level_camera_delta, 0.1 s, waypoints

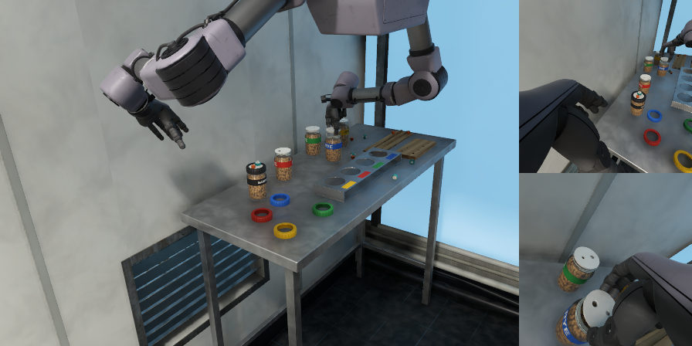R 250 553 1687, 0 100 3, -14 -3 99, 50, tips 15 13 124, 23 78 125, 5 78 125, -12 42 56, -28 39 51. L -226 366 1118, 49 87 7, 15 0 -99, 96, tips 15 12 123, 26 -105 124, 5 -106 125, -16 -106 122, -40 -102 103. Base. Camera 687, -3 39 92, 100 7 0

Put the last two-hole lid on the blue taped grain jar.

R500510500500500500485t501517497i499491499m500490498r500500500l500500500 L500500500t500500500 B500500500
